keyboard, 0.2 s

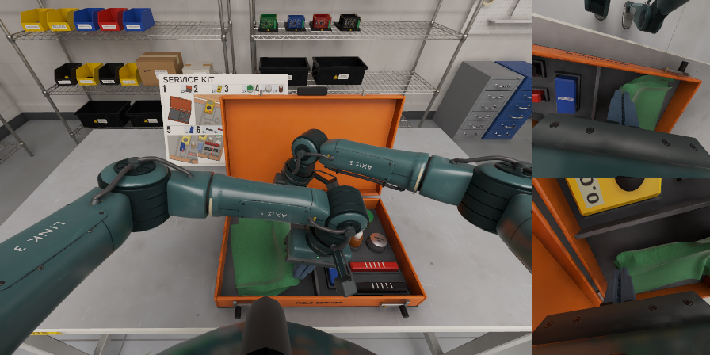R 39 494 403, -24 97 -1, 1 -1 -100, 2. L 70 493 237, -24 97 0, -97 -24 0, 2. Base. Head 0 43. Camera 557, 0 68 73, 100 0 0

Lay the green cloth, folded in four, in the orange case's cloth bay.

R> d4 f16 z3 L> d3 f16 w1 z3
